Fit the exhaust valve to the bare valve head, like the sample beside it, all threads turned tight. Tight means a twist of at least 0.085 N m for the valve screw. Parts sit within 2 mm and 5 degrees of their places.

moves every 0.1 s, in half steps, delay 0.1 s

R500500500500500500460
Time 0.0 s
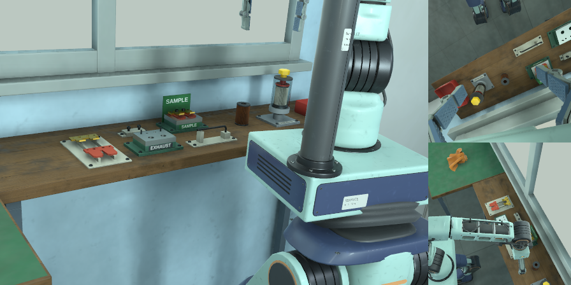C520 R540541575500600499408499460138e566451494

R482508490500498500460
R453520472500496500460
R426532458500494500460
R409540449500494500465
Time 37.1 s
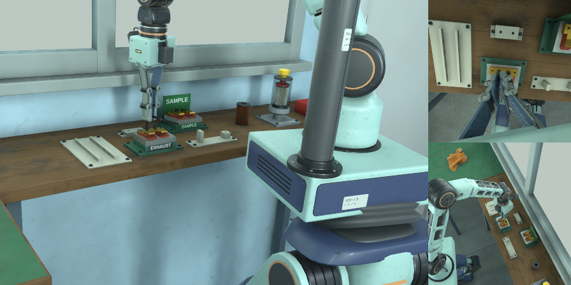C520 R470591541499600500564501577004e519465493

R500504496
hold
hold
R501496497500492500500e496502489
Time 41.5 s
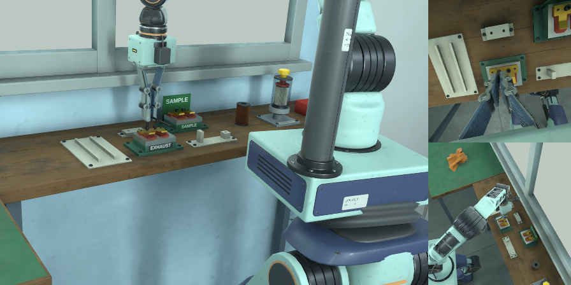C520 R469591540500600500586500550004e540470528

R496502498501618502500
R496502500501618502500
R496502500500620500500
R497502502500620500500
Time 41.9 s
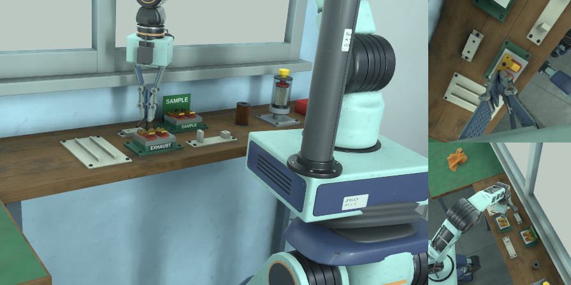C520 R469591540500600501593500464004e535467521

R497502502501620502500
R498502504501620502500
R498502504500618500500
R499502505500618500500
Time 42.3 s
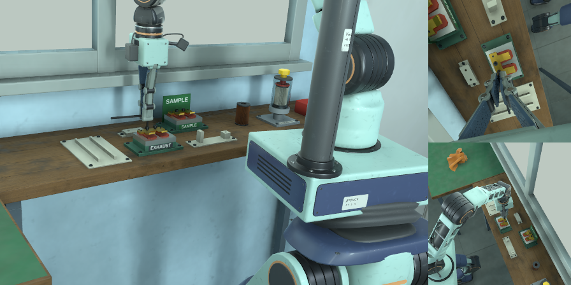C520 R468591541501600500530500405004e531466515

R500502504501618502500
R502502503501618502500
R502502503501618502500
R502502503500620500500
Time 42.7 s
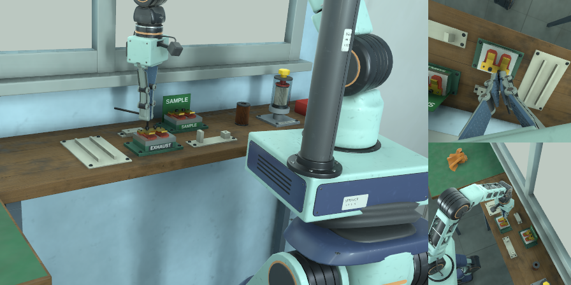C520 R468591542500600500445500417004e528465510

R504502502500620500500
R504502502500620500500
R505502501501620502500
R504502500500618500500
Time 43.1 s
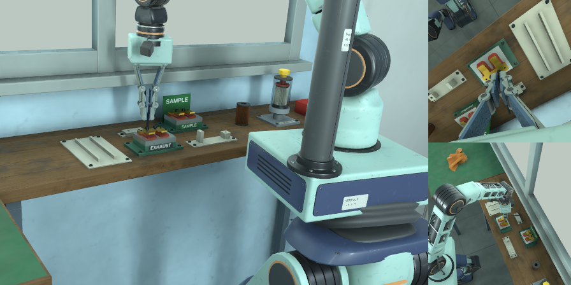C520 R469591543500600499400500492004e525465505

R504502500500618500500
R503502498500618500500
R505502497501618502500
R502502496500620500500
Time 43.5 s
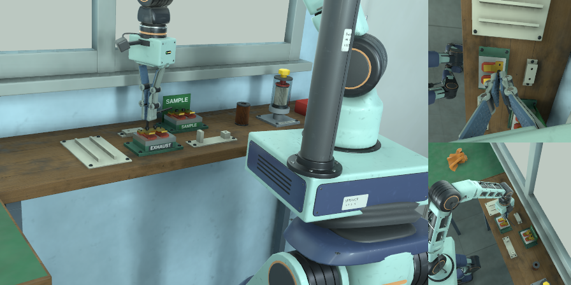C520 R470591542499600499431500573004e522465499

R502502496500620500500
R501502495500618500500
R500504496500618500500e476508463
R500504496500620500500
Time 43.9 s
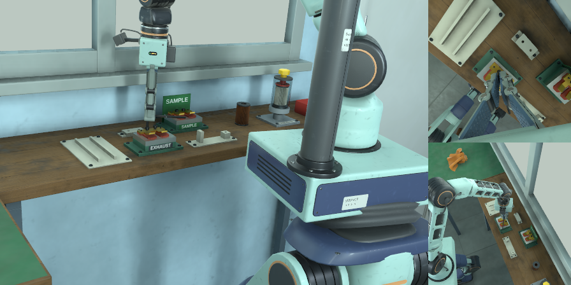C520 R470592542499600500514500599004e518466492

R499504494500612500500e472514461
R498504497500568500500
R499502498499524498500
hold
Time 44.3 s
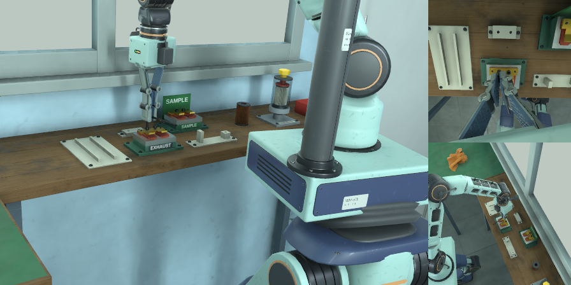C520 R470592541500600501563500578004e515467487

R500502500500500500500
hold
hold
R500494500500490500500
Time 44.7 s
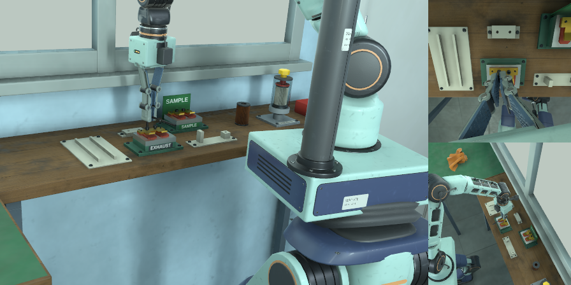C520 R470592541499600501563500578004e515467487

R501486502500476500500
R501488502500438500500
R502496503499402498500
R500500504499386498500
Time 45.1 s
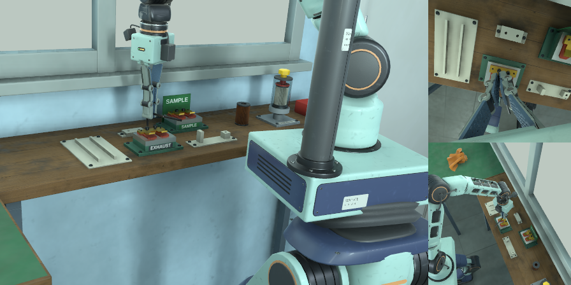C520 R470590541500600500524500597004e518466490

R499500505500382500500
R499500505500380500500
R499500505500380500500
R498498504500382500500
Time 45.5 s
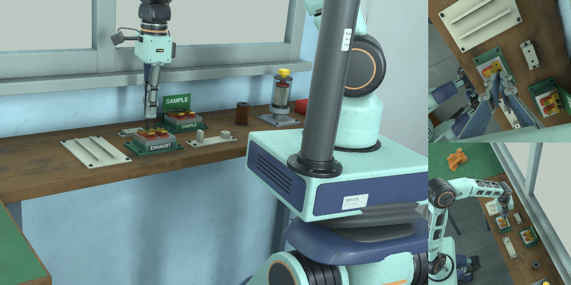C520 R470590542499600500439500579004e522464497

R497498502500382500500
R496500500499382498500
R496502500499382498500
R496502500500380500500
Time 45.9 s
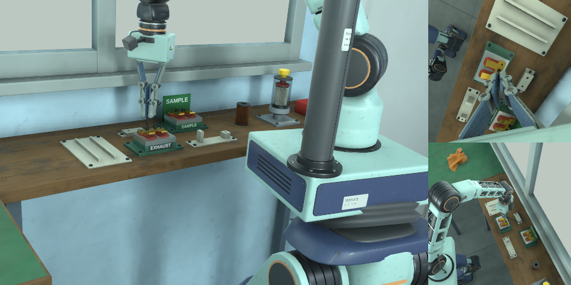C520 R469590542500600499400500502004e525464503

R496500500500382500500
R496498498502382499500
R495500496502382499500
R497500495500382500500
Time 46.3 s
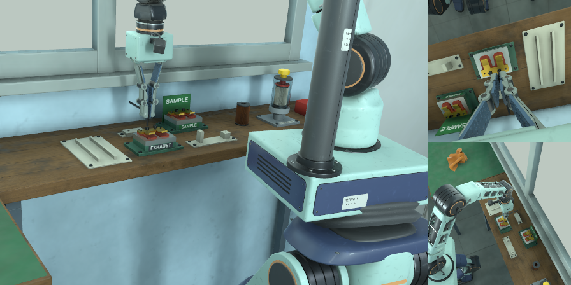C520 R468590542501600500436500423004e527465508

R498500497499382498500
R500500496499380498500
R500500496500382500500
R502500496500382500500
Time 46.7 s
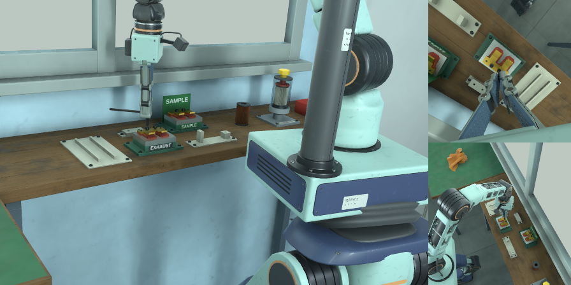C520 R468590541501600500521500402004e531465513

R502500496502382499500
R502502496501380497500
R502502496499380498500
R503500498499382498500
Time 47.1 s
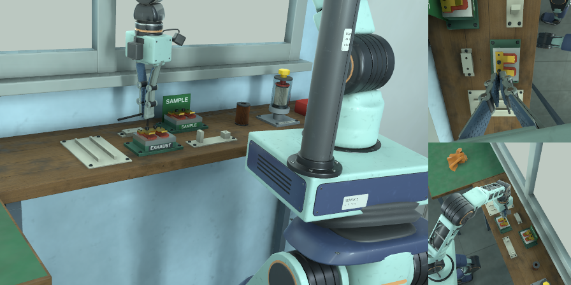C520 R468590540501600501589500455004e534466518

R506500499500382500500
R506500499500382500500
R505500501499380498500
R504500502499380498500
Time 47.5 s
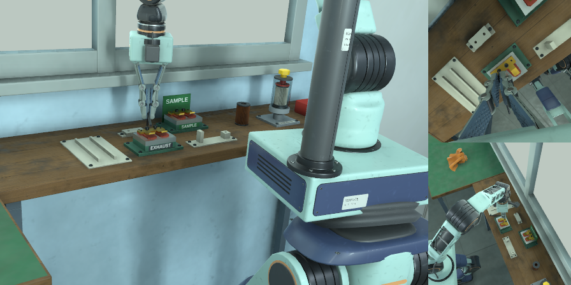C520 R470589540500600501591500541004e539468525

R502500503500390500500
R501500502500432500500
R500500500500476500500
hold
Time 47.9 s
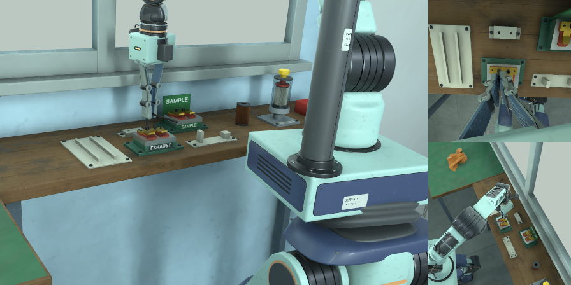C520 R470589540499600500557500582004e542470530

hold
R502504499500498500500
R502506499
R500510500
R500510500500508500500
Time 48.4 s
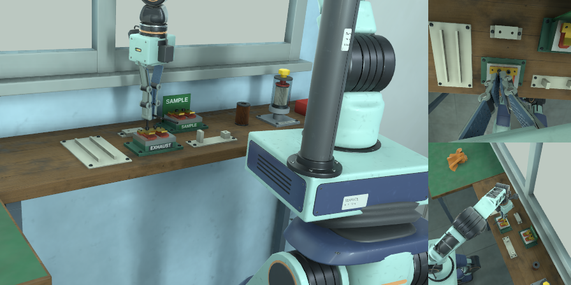C520 R470590540499600500557500582004e542470530

R499506498500548500500e483492480
R498502497500594500500
R496502498500616500500
R496502498500620500500
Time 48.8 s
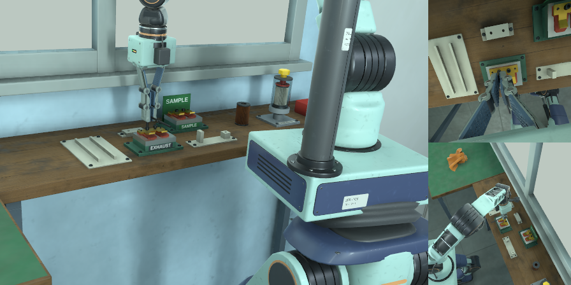C520 R469591540500600501588500548004e538468524

R495502499501620502500
R496502500501620502500
R497502502500618500500
R497502502498618501500
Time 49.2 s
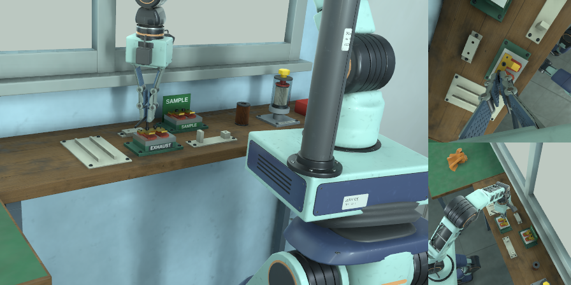C520 R469591540500600501592500461004e533466518

R497502502501618502500
R498502504501620502500
R499502503500620500500
R500502504498618501500
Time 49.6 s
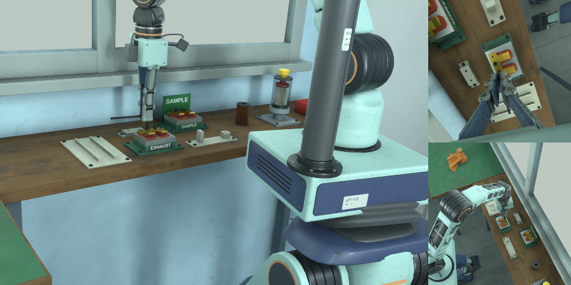C520 R468591541501600500527500404004e529466513

R500502504500618500500
R502502503500620500500
R504502502500620500500
R504502502501618502500
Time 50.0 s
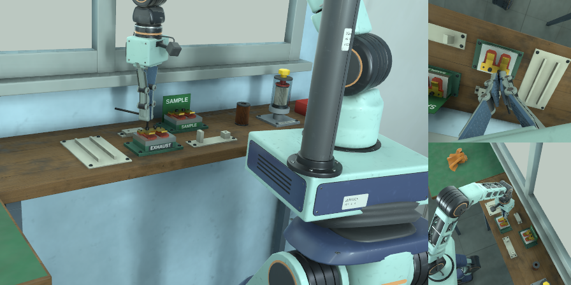C520 R468592542501600499442500418004e526465508

R505502501500620500500
R504502500500618500500
R504502500500618500500
R506504499500620500500
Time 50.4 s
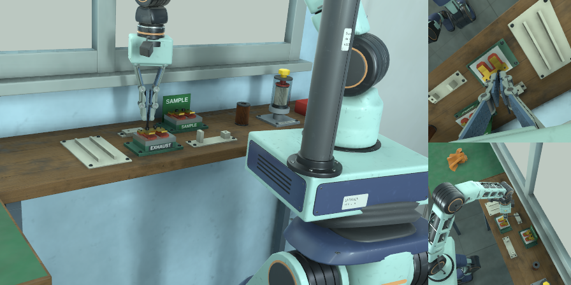C520 R469592543500600499400500494004e523465502

R505504497500620500500
R505504497500618500500e481504465
R504504495500618500500
R502504496500618500500
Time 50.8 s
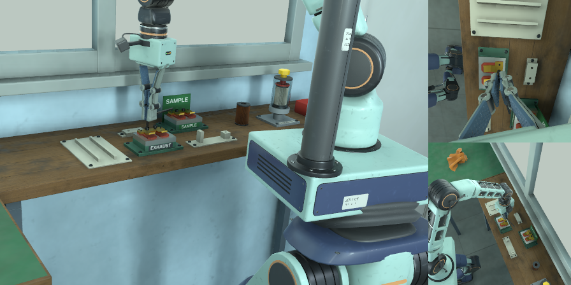C520 R470592542499600499434500575004e520465496

R501504495499618498500
R501504495500620500500
R499504494500620500500
R499504494498610501500
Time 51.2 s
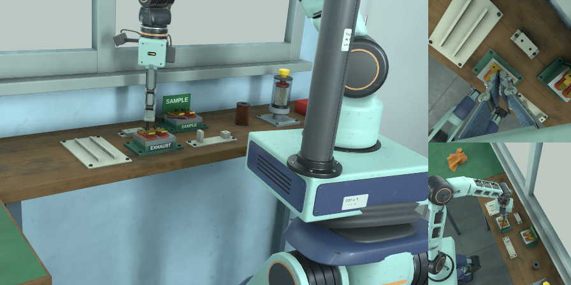C520 R470592541499600501517500599004e516467489

R498504497498570501500
R499504498500524500500
hold
hold
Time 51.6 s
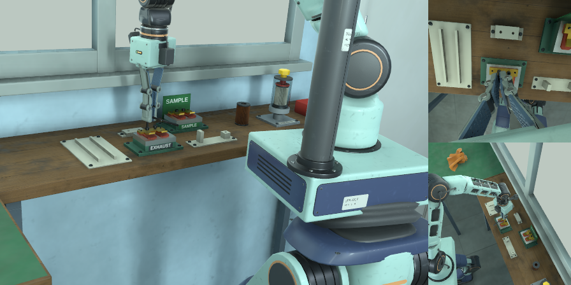C520 R470592541499600501557500582004e514468486

R500494500499490498500
R500486500499474498500
R501488502500438500500
R503496505500400500500
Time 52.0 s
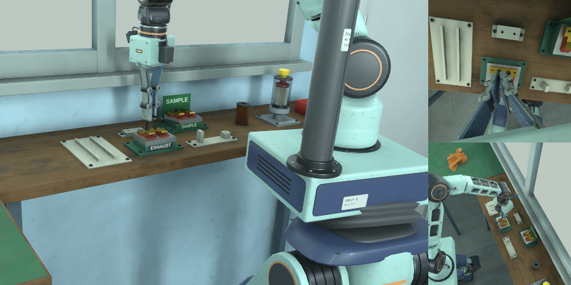C520 R470590541499600500544500590004e516466487

R501500506500384500500
R499500505500382500500
R499500505500382500500
R498500504500380500500
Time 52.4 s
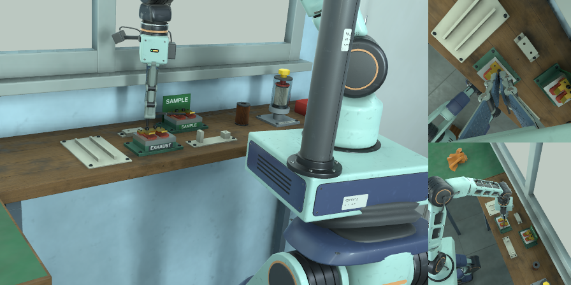C520 R470590542499600500461500592004e520465495

R497498502500382500500
R495498503500380500500
R495500503502382499500
R496502500501382497500
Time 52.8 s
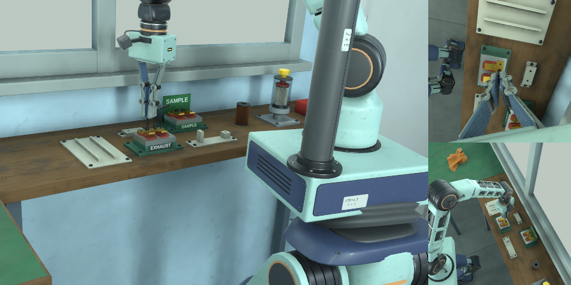C520 R469590543499600499404500527004e524465501

R496500498499380498500
R496500498499380498500
R496500498500382500500
R496500498500382500500
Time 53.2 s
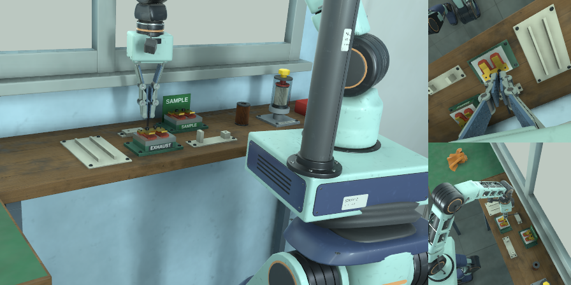C520 R468590542501600499419500441004e526465506

R498500497500380500500
R500500496500380500500
R500500496502380499500
R500500496501380497500
